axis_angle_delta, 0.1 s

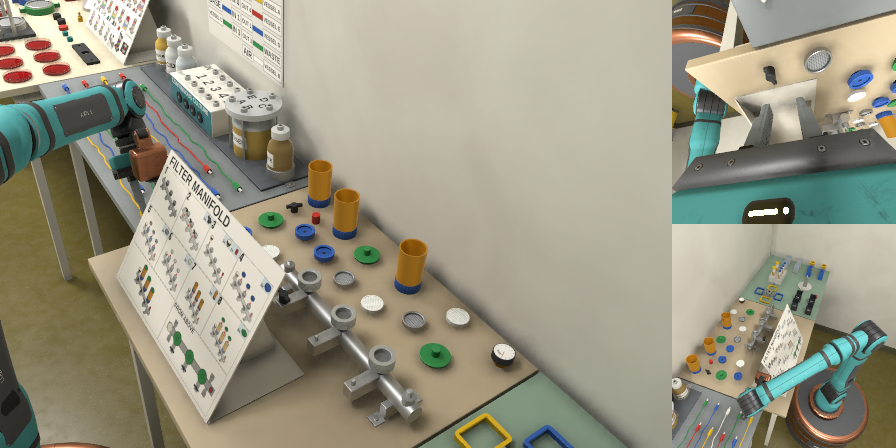R 569 -71 100, -37 -38 -85, 71 -70 1, 34. Base. Camera -437 -615 901, 79 12 -61, 19 -98 5

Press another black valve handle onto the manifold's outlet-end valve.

position: -1.8 0.5 -4.3; rotation: 0.94 -0.06 -0.33 0.3
base: 0.0 0.0 0.0
